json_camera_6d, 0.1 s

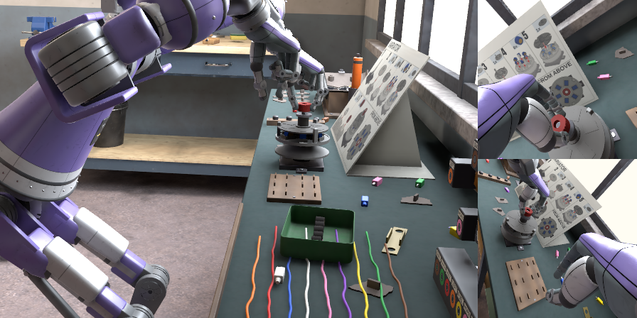R 60 -123 1077, -2 96 28, 81 -15 56, 10, tips 15 29 125, 15 65 125, 7 43 74, -10 40 66. L 148 -123 1330, -2 96 29, -100 0 -7, 22, tips 15 -27 124, 24 -63 126, 7 -65 125, -10 -42 56. Base. Camera 400, 2 -96 -29
{"right": {"position": [0.060, -0.123, 1.077], "rotation": [-0.579, -0.242, 0.778, 0.815, -0.151, 0.560], "gripper": 0.010, "thumb": [0.015, 0.029, 0.125], "index": [0.015, 0.065, 0.125], "middle": [0.007, 0.043, 0.074], "ring": [-0.010, 0.040, 0.066]}, "left": {"position": [0.148, -0.123, 1.330], "rotation": [0.069, 0.290, -0.955, -0.998, 0.005, -0.070], "gripper": 0.022, "thumb": [0.015, -0.027, 0.124], "index": [0.024, -0.063, 0.126], "middle": [0.007, -0.065, 0.125], "ring": [-0.010, -0.042, 0.056]}, "base": [0.000, 0.000, 0.000]}

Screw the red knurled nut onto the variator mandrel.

{"right": {"position": [0.060, -0.123, 1.077], "rotation": [-0.579, -0.242, 0.778, 0.815, -0.150, 0.560], "gripper": 0.010, "thumb": [0.015, 0.029, 0.125], "index": [0.015, 0.065, 0.126], "middle": [0.007, 0.043, 0.074], "ring": [-0.010, 0.040, 0.065]}, "left": {"position": [0.148, -0.123, 1.329], "rotation": [-0.140, 0.275, -0.951, -0.990, -0.058, 0.129], "gripper": 0.007, "thumb": [0.017, -0.043, 0.119], "index": [0.023, -0.054, 0.123], "middle": [0.006, -0.056, 0.122], "ring": [-0.010, -0.042, 0.056]}, "base": [0.000, 0.000, 0.000]}
